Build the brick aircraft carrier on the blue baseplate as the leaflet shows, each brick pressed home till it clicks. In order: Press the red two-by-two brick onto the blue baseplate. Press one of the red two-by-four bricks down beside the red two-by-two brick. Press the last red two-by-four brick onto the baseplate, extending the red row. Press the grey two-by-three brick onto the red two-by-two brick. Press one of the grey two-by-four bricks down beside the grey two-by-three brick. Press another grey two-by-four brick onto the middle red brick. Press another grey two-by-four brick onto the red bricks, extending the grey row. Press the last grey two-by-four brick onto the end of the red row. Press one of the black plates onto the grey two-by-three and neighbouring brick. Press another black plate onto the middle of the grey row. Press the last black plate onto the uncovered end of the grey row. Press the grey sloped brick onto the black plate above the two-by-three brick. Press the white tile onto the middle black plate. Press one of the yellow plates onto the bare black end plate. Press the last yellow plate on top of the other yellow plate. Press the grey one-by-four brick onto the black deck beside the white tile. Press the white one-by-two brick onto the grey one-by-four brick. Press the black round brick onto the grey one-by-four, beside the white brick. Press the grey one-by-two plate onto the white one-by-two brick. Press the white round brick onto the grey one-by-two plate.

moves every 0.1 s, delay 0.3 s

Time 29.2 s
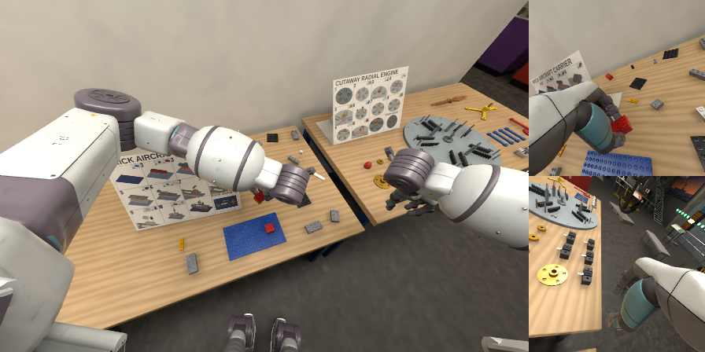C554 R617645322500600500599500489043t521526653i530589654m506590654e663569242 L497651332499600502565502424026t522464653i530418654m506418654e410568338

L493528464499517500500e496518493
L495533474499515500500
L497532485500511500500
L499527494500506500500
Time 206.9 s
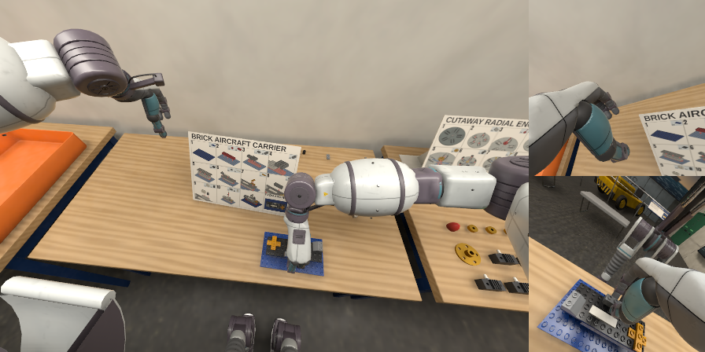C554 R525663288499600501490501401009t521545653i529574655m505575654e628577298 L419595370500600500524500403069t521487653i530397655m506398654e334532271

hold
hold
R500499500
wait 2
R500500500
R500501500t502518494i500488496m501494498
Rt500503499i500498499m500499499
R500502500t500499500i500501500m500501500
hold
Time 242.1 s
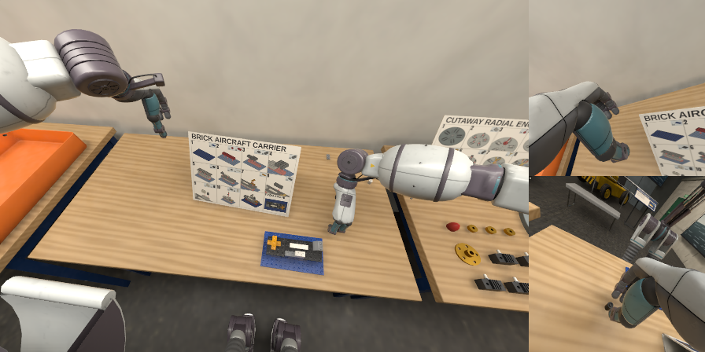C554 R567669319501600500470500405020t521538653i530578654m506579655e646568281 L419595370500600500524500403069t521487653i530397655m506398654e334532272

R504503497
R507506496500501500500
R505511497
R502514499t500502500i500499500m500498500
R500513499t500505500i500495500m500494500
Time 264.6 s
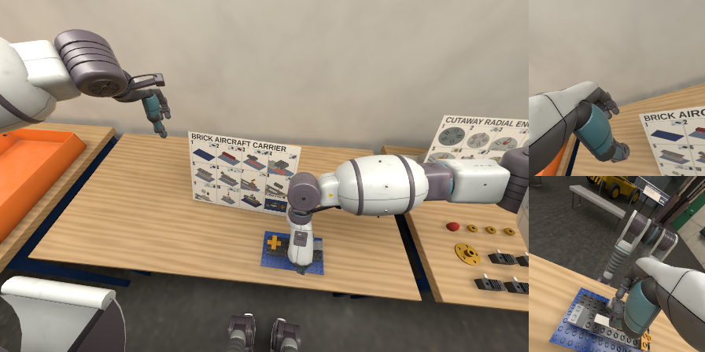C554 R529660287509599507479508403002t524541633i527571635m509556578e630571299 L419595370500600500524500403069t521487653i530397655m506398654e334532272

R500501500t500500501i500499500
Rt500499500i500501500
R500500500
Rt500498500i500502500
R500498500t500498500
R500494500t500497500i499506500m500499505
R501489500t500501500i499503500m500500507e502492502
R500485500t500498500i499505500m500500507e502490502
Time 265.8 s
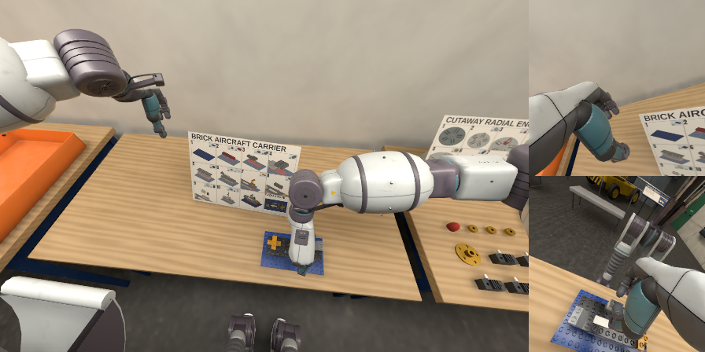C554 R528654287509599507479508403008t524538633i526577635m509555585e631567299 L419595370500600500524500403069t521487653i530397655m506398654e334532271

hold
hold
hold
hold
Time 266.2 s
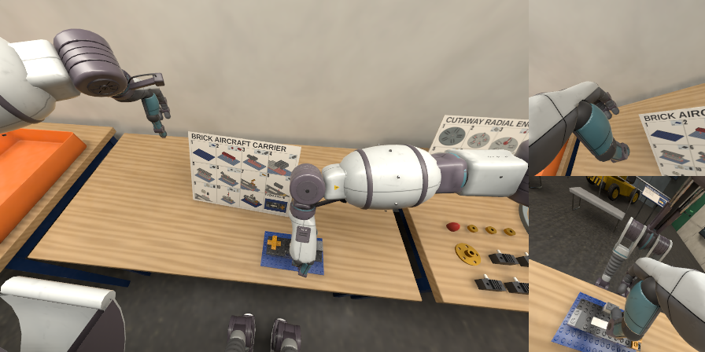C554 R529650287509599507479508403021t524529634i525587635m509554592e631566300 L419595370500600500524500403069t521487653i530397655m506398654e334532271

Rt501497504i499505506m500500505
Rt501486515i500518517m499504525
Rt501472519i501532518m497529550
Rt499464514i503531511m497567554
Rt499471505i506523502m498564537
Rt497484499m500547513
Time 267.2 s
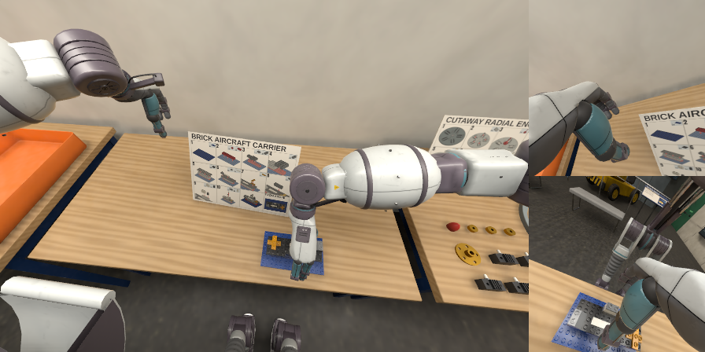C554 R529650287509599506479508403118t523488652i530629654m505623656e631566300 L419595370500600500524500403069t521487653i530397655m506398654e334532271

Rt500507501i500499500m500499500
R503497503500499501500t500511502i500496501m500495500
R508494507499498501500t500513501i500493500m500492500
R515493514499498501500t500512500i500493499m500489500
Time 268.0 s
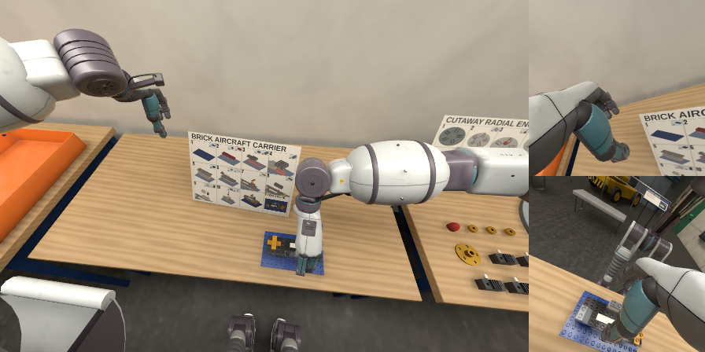C554 R534648292508600505482507402094t522504653i530618655m506618654e635563297 L419595370500600500524500403069t521487653i530397655m506398654e334532271

R533498531500497500500t500512500i500489500m500489500e512487489
R533499531500497501500t500510500i500489500m500489500e511488490
R533500531499498500500t500508500i500489500m500488500e510490491
R533501530499498500500t500508500i500489500m500488500e507494493
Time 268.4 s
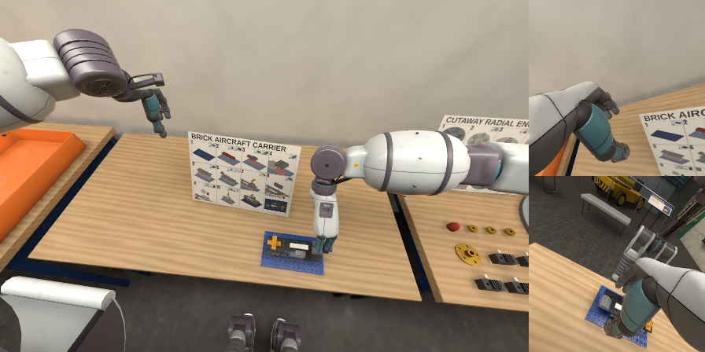C554 R548646305506600505487506401068t522517653i530606654m506605654e641558291 L419595370500600500524500403069t521487653i530397655m506398654e334532271

R533500532500497500500t500508500i500489500m500488500e506493494
R533502531500497500500t500508500i500489500m500489500e504495496
R533502531500498500500t500508500i500489500m500489500e503495497
R533503530500498500500t500508500i500489500m500495500
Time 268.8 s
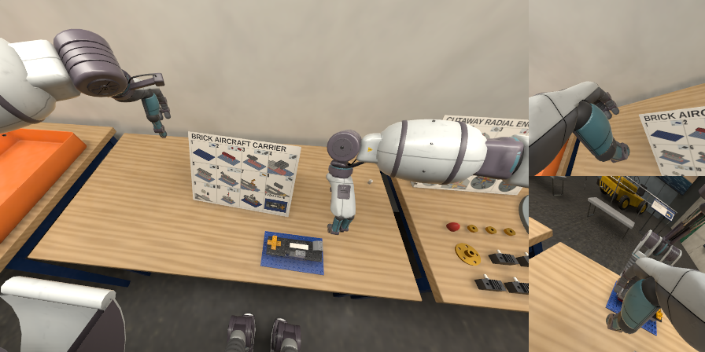C554 R562646318504600504490504401044t522527653i530593654m506590654e645555288 L419595370500600500524500403069t521487653i530397655m506398654e334532271

R533503530500497500500t500502500i500495500m500495500
R533504531500497500500t500503500i500496500
R533505531500497499500t500500499i500499500m500499500
R532506531500497499500t500499500m500499500
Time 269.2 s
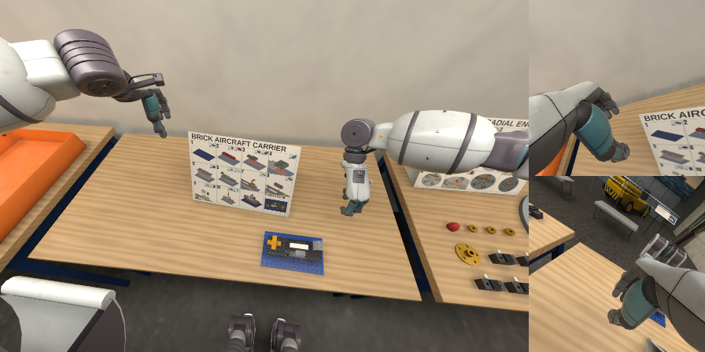C554 R576647331503600503494503400025t522535653i530580655m506581654e646553286 L419595370500600500524500403069t521487653i530397655m506398654e334532272

R532506531500497500500t500499500
R532506531t500504499i500497499m500498499
R532508530501498500500t499500500i500499500m500499500e492499510
R532510530500497500500
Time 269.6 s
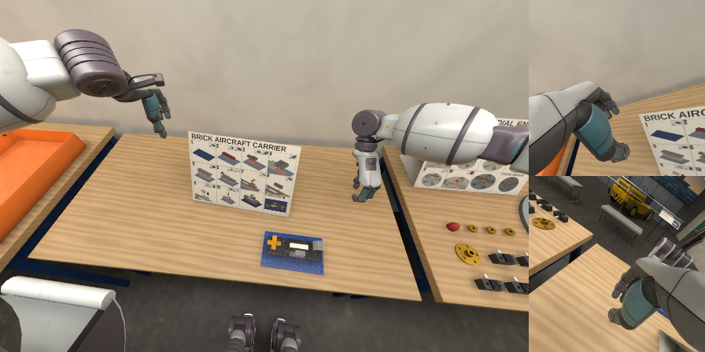C554 R590649345502600502498502400024t522535653i530579655m506579654e644554288 L419595370500600500524500403069t521487653i530397655m506398654e334532272

R532510530500497499500t500503500i500498500m500499500
R531513530500497499500t501508498i500495498m500498499
R530515530500497500500t500501500i500501500m500501500
R528518527500497500500
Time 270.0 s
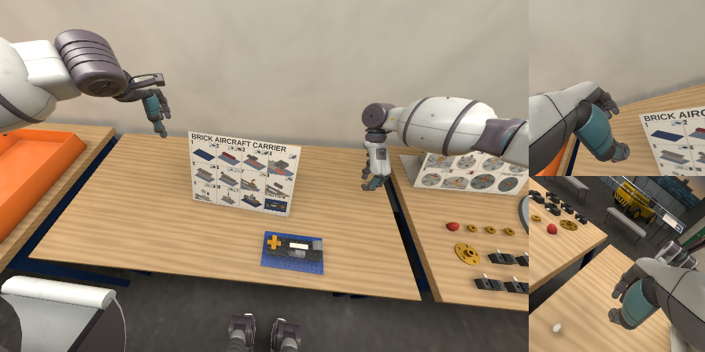C554 R604653358501600501501501400021t521536653i530578654m506578654e640555293 L419595370500600500524500403069t521487653i530397655m506398654e334532272

R525520524501497499500
R518521518501497499500
R512522512500497499500
R506520507
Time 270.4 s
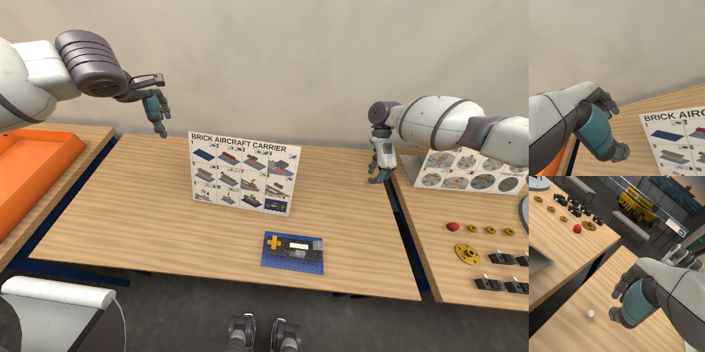C554 R616660369500600500505500400020t521538653i530578654m506579654e633559300 L419595370500600500524500403069t521487653i530397655m506398654e334532272

R502516503
R500509501
R499504500501500500500
hold
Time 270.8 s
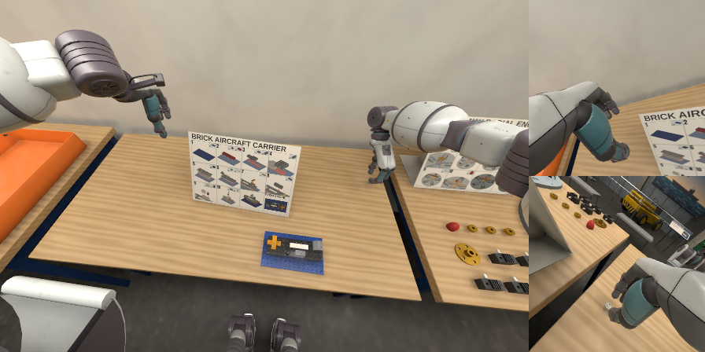C554 R620668373500600499507499400021t521537653i530578654m506579654e628564303 L419595370500600500524500403069t521487653i530397655m506398654e334532272

hold
R504503500
R508506499
R506511498
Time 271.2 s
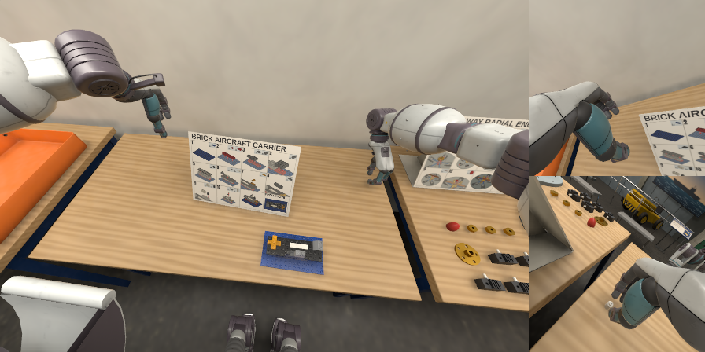C554 R620669373500600500507500400021t521537653i530578654m506579654e628565303 L419595370500600500524500403069t521487653i530397655m506398654e334532272

R502514499i500499500m500499500
R500512500t500503500i500496500m500495500
R500508500501500499500
Rt500503500i500496500m500495500
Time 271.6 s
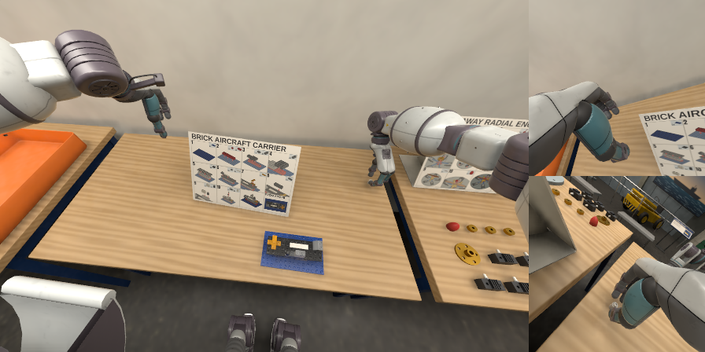C554 R622674372500600500507500400021t521537653i530578654m506579654e627567303 L419595370500600500524500403069t521487653i530397655m506398654e334532272

Rt500503500i500495500m500495500
R501500500t500503500m500495500
Ri500495500m500495500
Rt500501500i500495500m500495500
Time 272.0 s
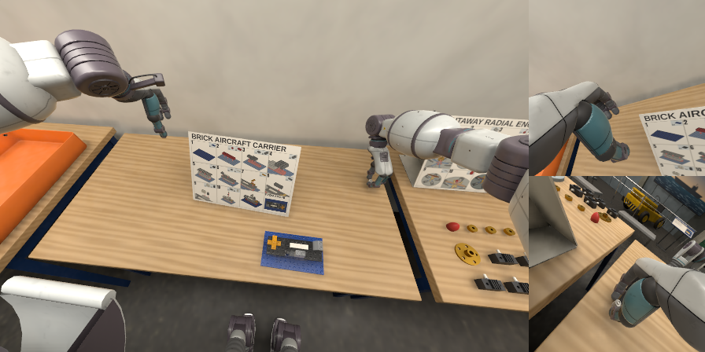C554 R622676372500600501507501400012t521541653i530574655m506573654e626568303 L419595370500600500524500403069t521487653i530397655m506398654e334532272

Rt500499500i500499500m500499500
Rt500506499i500497499m500499499
Rt501514496i500494497m500497498
R500499500t502518494i500490496m500495497
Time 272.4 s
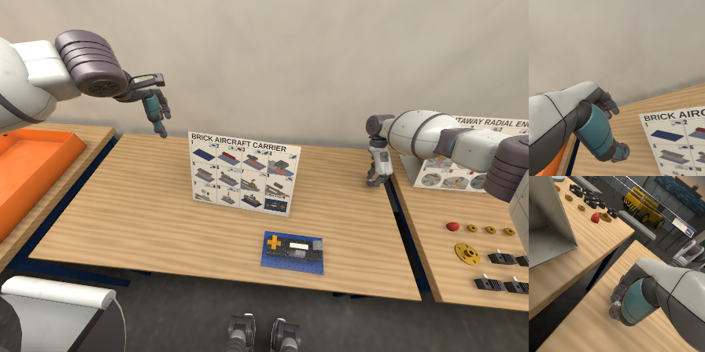C554 R622676372500600501507501400008t521541653i530569655m506568655e626568303 L419595370500600500524500403069t521487653i530397655m506398654e334532272

R499491499t501513496i499492497
R497482498t501510497i499494498
R491473492499502501500i499494498m501494498
R482470484499504501500e519480489
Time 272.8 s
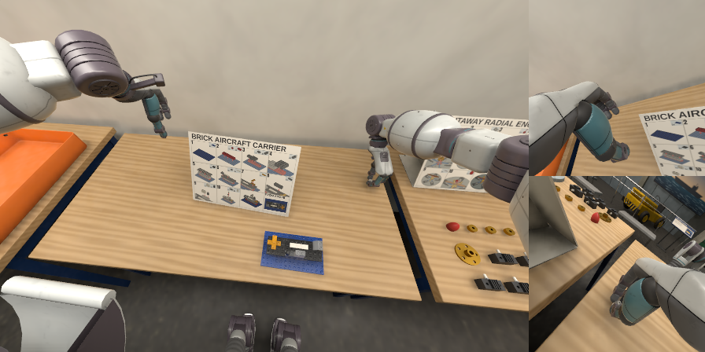C554 R622674372501600501507501400003t522545652i530568654m505569654e627567303 L419595370500600500524500403069t521487653i530397655m506398654e334532272

R474471476499504501500t501510497
R468473471498504501500t501512496i500492497m501493497
R464478468498504501500t501514496i499491497
R462482467498504501500t501515495m501492496
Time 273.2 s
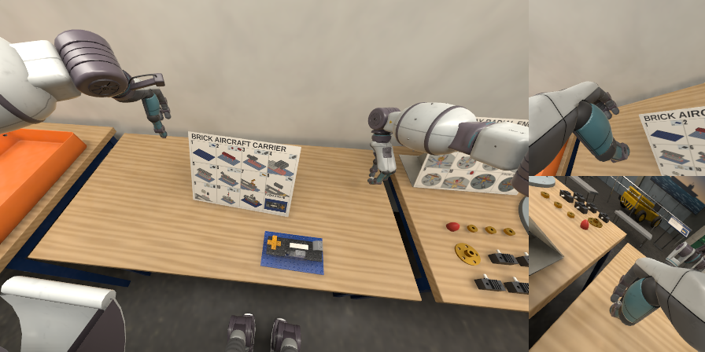C554 R615662366500600501503501400003t522545652i530568654m505569655e635559298 L419595370500600500524500403069t521487653i530397655m506398654e334532272

R461485466498505502500
R461487466499505502500
R460489465499504502500
R460490465498504501500e507497492
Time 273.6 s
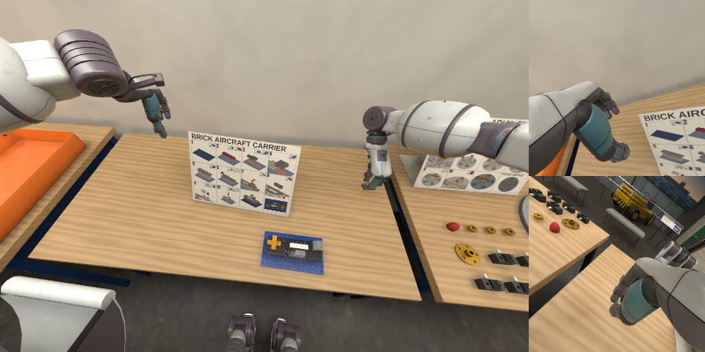C554 R600654352500600499497499400003t522545652i530568654m506569655e642556291 L419595370500600500524500403069t521487653i530397655m506398654e334532272

R460491465498504501500e505498495
R460493465498504502500e504500495
R459494464498504502500
R459494465499504502500
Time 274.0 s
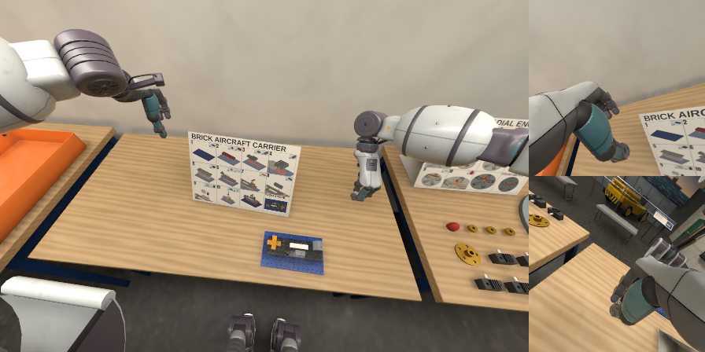C554 R583649337499600499492499400003t522545652i530568654m506569655e646554287 L419595369500600500524500403069t521487653i530397655m506398654e334532271

R460496464499504501500
R460496464498505501500
R459497465498505502500
R459498465499504502500e495505505
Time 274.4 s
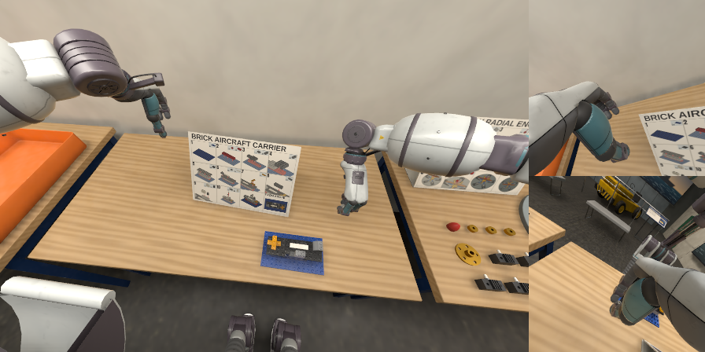C554 R566647322498600498486498401003t522545652i530568654m506569655e646556285 L419595370500600500524500403069t521487653i530397655m506398654e334532272

R459498464499504502500
R459498464499504502500
R460501465498505502500
R461502467498505501500t500514495i500491496
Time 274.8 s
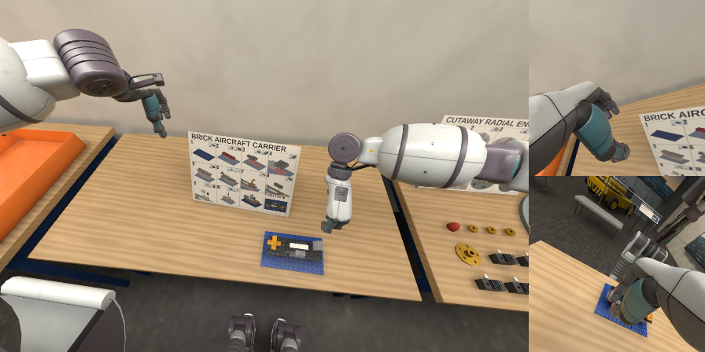C554 R549645306497600498480497402003t522545652i530568654m506569655e644558287 L419595370500600500524500403069t521487653i530397655m506398654e334532271

R466503471499504501500
R472504475499504502500e491509508
R482508484e494508504
R491510492499502501500
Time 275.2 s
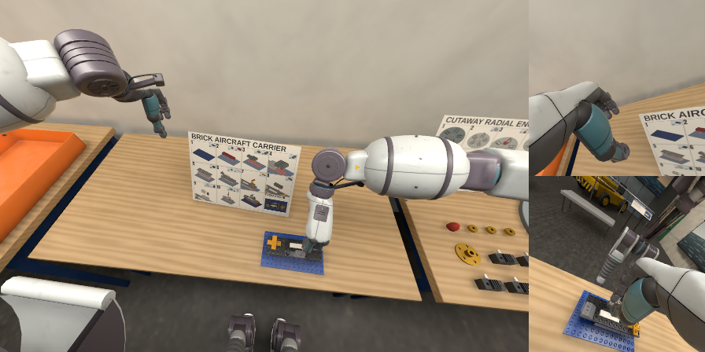C554 R533646293496600497474496404003t522545652i530567654m506569655e639563292 L419595370500600500524500403069t521487653i530397655m506398654e334532272

R497508497t500512497i499494498
Rt500509498i499496499m501493497
hold
hold
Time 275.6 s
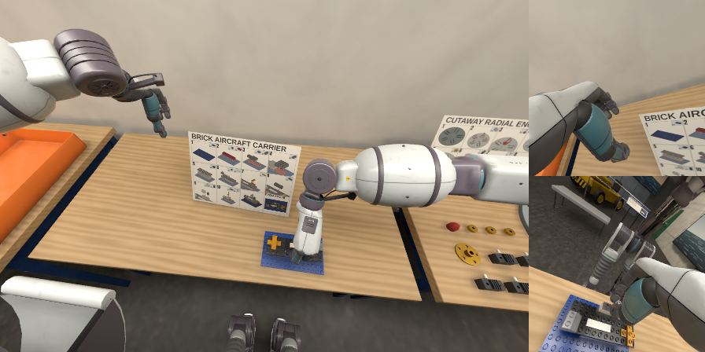C554 R528649288495600496471494405003t522545652i530567654m506569655e637566293 L419595370500600500524500403069t521487653i530397655m506398654e334532272

R499502500t500510497
R499503500501501501500
R499504500
R500503500t500511496i500494497m500493496
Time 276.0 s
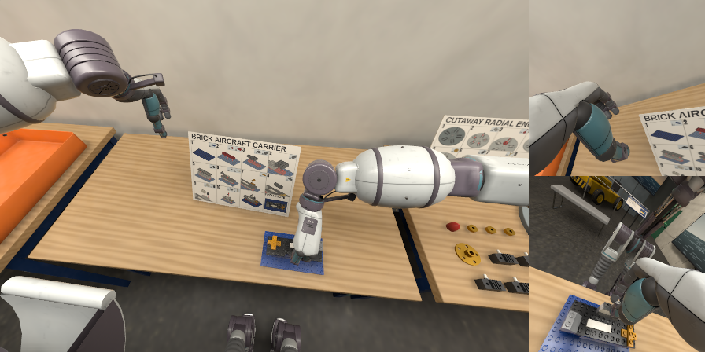C554 R528650288495600496471494405004t521544653i530568654m506569655e637567293 L419595370500600500524500403069t521487653i530397655m506398654e334532272

R499502500
Rt500512496i499493497m500492496
R499501501i499494498
R500501502t500514496i499493498
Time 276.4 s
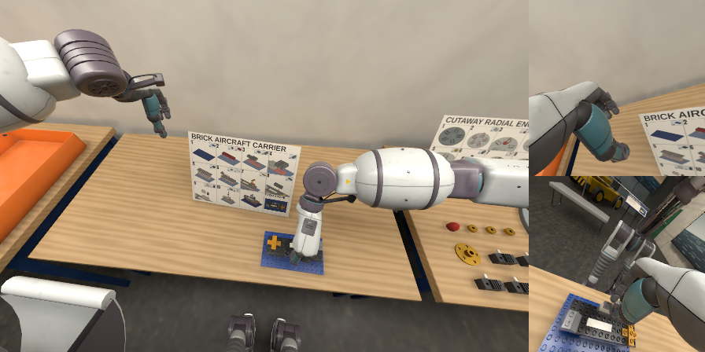C554 R527651288494600497470495405003t522544652i530567654m505569654e638567292 L419595370500600500524500403069t521487653i530397655m506398654e334532272

R501501501t501515495i500492497m501492496
R502502500
R502502499i499491497
Ri499492497
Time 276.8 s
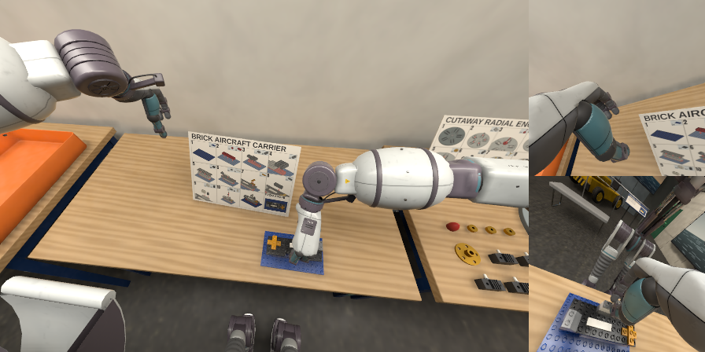C554 R527651288494600496470495405003t522545652i530568654m505569654e638567292 L419595370500600500524500403069t521487653i530397655m506398654e334532272

R500501498
hold
R499501499
R498501500t499509498i499496499m501493497
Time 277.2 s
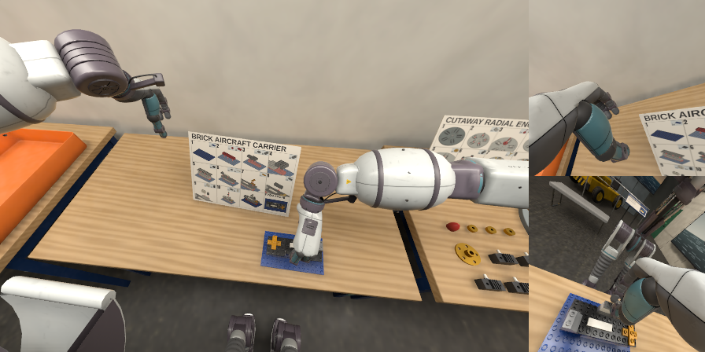C554 R528651288494600497470495405002t522545652i530567654m505568654e638567292 L419595370500600500524500403069t521487653i530397655m506398654e334532272

R499501501
Rt500510497i499495498
Rt500512496i500493497
R500502501t500514495i500492497m502492496
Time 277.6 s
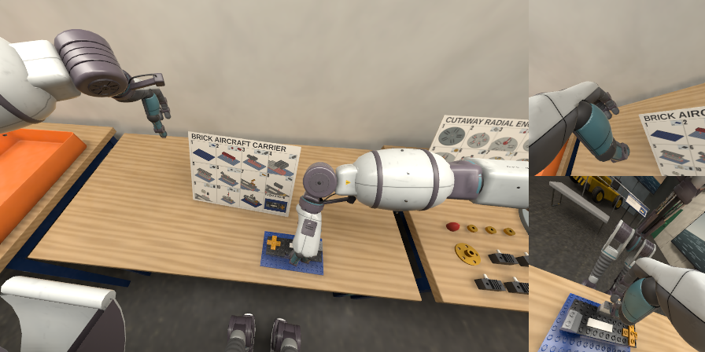C554 R527651288494600496470495405003t521545653i530568654m505569654e638568292 L419595370500600500524500403069t521487653i530397655m506398654e334532272

Rm502491496
Rt500514495i499492497
hold
hold
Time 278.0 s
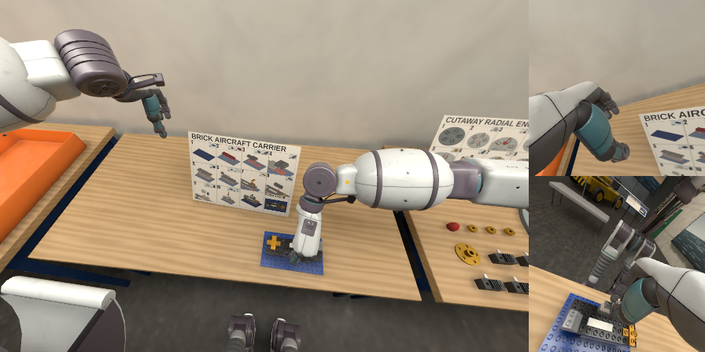C554 R527651288494600496470495405003t522545653i530567654m506569655e638568292 L419595370500600500524500403069t521487653i530397655m506398654e334532272

R501503501
R501504501
R500504501
R500504501
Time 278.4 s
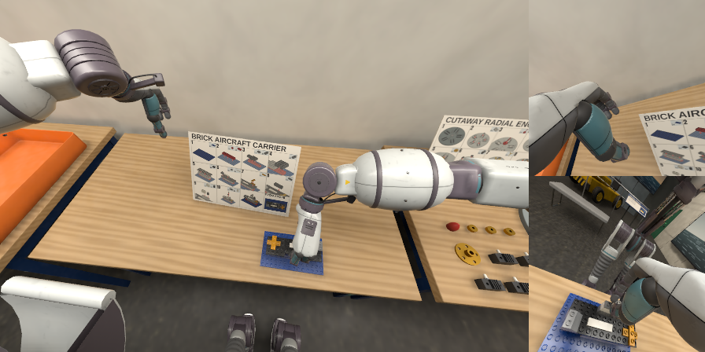C554 R527652288494600496470495405003t522545652i530567654m506569655e638568292 L419595370500600500524500403069t521487653i530397655m506398654e334532272

hold
R501504501
hold
hold
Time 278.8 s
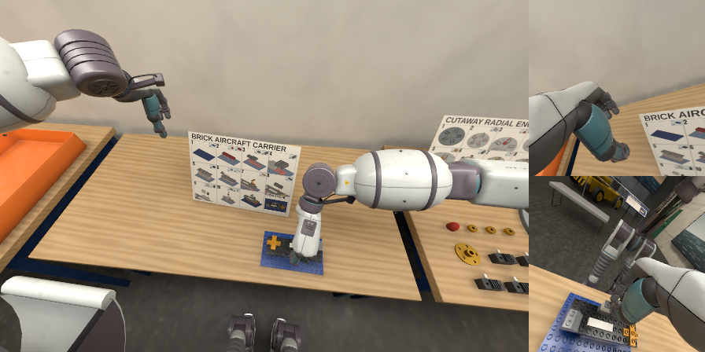C554 R527652288494600496470495405003t522545652i530567654m506569655e638568292 L419595370500600500524500403069t521487653i530397655m506398654e334532272

R501502501t500507498i500496499m500495498
R501501501t500501500i500499500m500499500
Rt500499500i500501500m500501500
R501500500
Rt500499500i500501500m500501500
R500499500t500499500i500501500
R500491500t500496500i500504500m501503499
R501480501t500496500i499505500m501503499
R504468504500500499500m501503499
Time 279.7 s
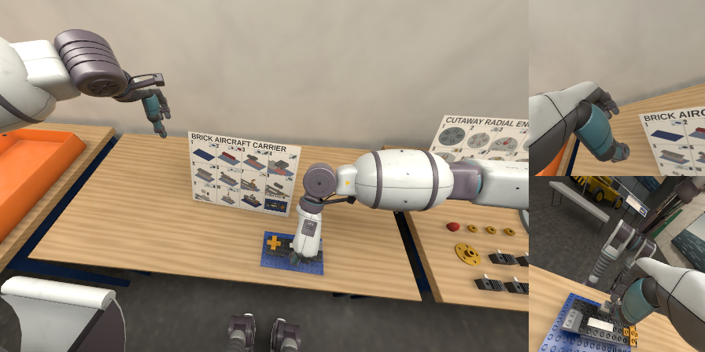C554 R527652288494600497470495405007t521543653i530569654m506572656e638568292 L419595370500600500524500403069t521487653i530397655m506398654e334532272

R508461507t500499500i500503500m500503500e507476500
R517459514500499498500t500496500i500506500m499505500e511471496
R525461520501499498500t500493500i500509500m499508500e514472490
R530466526501500498500t500490501i500511501m499510500
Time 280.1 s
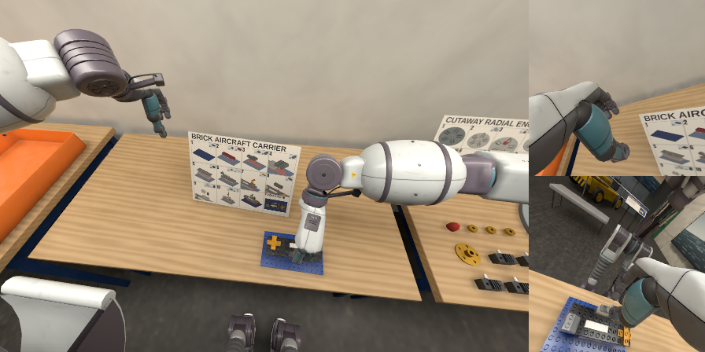C554 R529639289495600497470495405015t521539653i530574654m507575654e640561292 L419595370500600500524500403069t521487653i530397655m506398654e334532272

R534473528501500498500m500507500
R532480527501500498500t500496500i500504500
R527487523501500497500t500499500
R521495518
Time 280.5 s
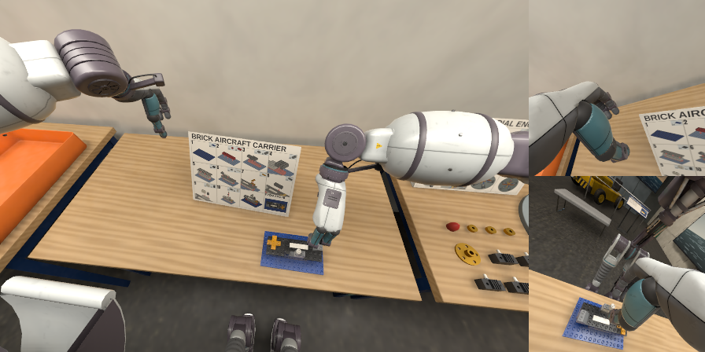C554 R542624299497600499470498405034t521531653i530585655m506585655e647550286 L419595370500600500524500403069t521487653i530397655m506398654e334532272

R515499513501500498500
R508501506
hold
hold
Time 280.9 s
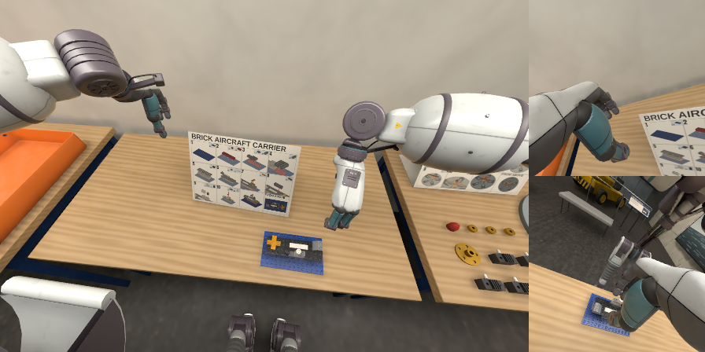C554 R551621307499600500470500405036t521530653i530586654m506586655e650547282 L419595370500600500524500403069t521487653i530397655m506398654e334532271

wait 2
R500500501
hold
R500500500
hold
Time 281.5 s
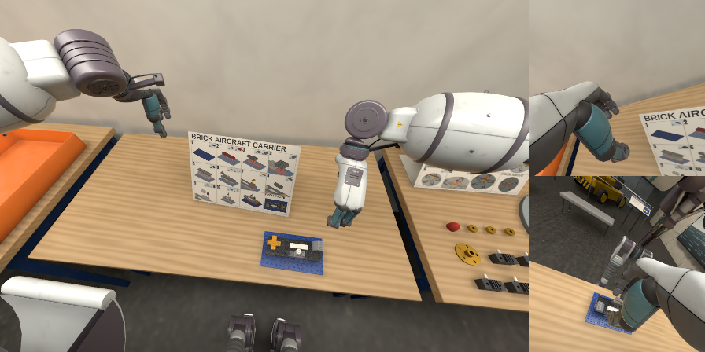C554 R552621308500600500470500405036t521530653i530586654m506586655e650547282 L419595370500600500524500403069t521487653i530397655m506398654e334532272

hold
hold
hold
hold
